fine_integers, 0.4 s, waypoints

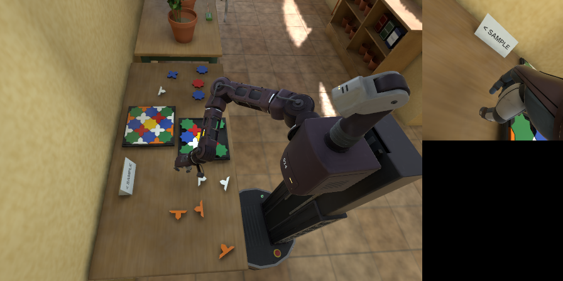R 467 -171 48, 0 0 -100, 96 -29 0, 17, tips 13 18 104, 13 60 105, 6 37 62, -9 34 55, -18 33 50. Base. Camera 455 254 979, -12 -52 -85, -99 14 6
46731,-17053,4790,25168,18757,8,1724,1296,1836,10437,1296,5966,10530,568,3673,6202,-867,3375,5533,-1766,3256,5012,0,0,0

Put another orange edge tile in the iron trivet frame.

49758,-1166,4239,23782,20527,-49,1965,1257,1731,10455,1264,6140,10556,567,3673,6212,-788,3372,5548,-1742,3223,5024,7,-11,0
